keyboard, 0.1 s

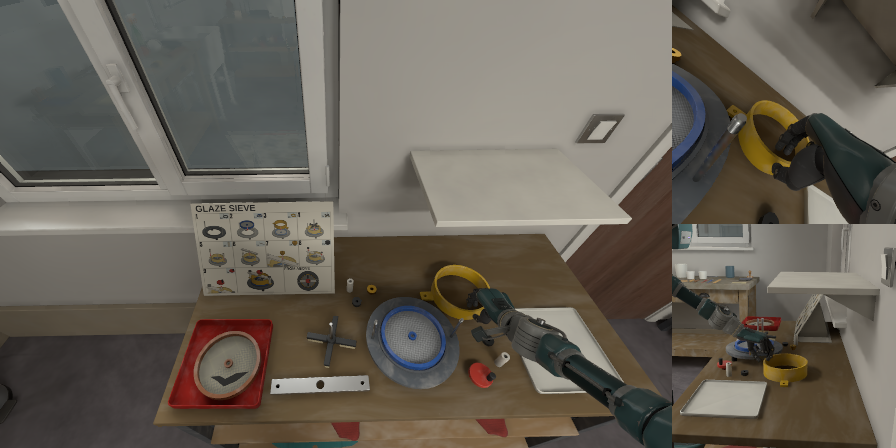R 394 760 408, 0 96 28, -4 -28 96, 19, tips 15 29 124, 24 62 125, 6 64 125, -10 40 66, -21 39 59. Base. Camera 821, 0 71 71, 100 0 0

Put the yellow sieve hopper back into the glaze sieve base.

> f8 w1 x6 thumb 0 2 0 index 0 -2 0 middle 0 -2 0
